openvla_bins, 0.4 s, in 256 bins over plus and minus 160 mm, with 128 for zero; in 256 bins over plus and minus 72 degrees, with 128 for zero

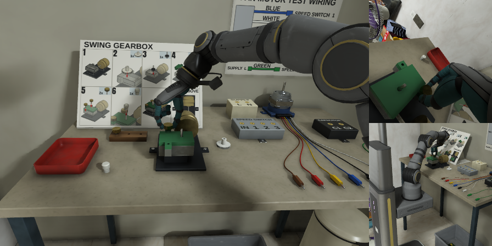R -43 4 553, -3 90 44, -97 8 -25, 10, tips 13 23 104, 13 55 105, 6 38 53. Base. Camera 1179, 4 -90 -42

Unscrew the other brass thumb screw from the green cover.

128 128 128 128 113 121 0 128 128 128 128 128 128 128 128 128 128 128 128
